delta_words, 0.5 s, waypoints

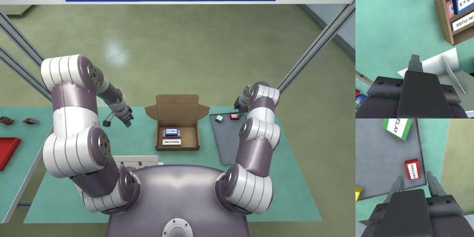R 405 812 553, 4 100 8, -5 -7 100, 62. L -269 682 387, -1 100 -2, 77 -1 -63, 0. Base. Head 0 58. Camera 884, 0 85 53, 100 0 0

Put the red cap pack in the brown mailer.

R right 3 down 42 away 3 tipnear 1 tipleft 1 close 10 L right 0 tipaway 0 B500500500 E500499
